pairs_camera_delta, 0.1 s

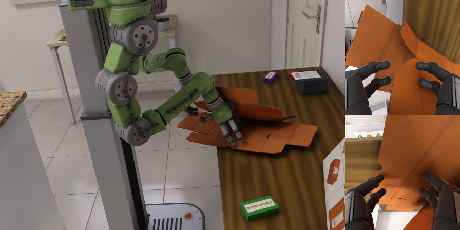R 248 76 1485, 55 75 36, 8 -48 88, 83, tips 18 -48 146, 18 51 146, -18 48 147, -18 -48 147. L 132 -19 1601, 48 78 41, 88 -40 -27, 48, tips 19 32 131, 18 -32 131, -18 -32 131, -18 43 128. Base. Camera 849, -11 -87 -49

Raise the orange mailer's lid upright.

R: position x=+10 y=-3 z=+1 rotation rx=+1.1 ry=-5.0 rz=+7.7 grip=-14 thumb thumb_x=+0 thumb_y=+7 thumb_z=+0 index index_x=+0 index_y=-12 index_z=+1 middle middle_x=+0 middle_y=-12 middle_z=+0 ring ring_x=+0 ring_y=+12 ring_z=+0 | L: position x=-9 y=+46 z=+18 rotation rx=+0.9 ry=-0.5 rz=+2.3 grip=+1 thumb thumb_x=+0 thumb_y=+0 thumb_z=+0 index index_x=+0 index_y=-1 index_z=+0 middle middle_x=+0 middle_y=-1 middle_z=+0 ring ring_x=+0 ring_y=-16 ring_z=+2 | base forward=+0 left=+0 turn_left=+0.0
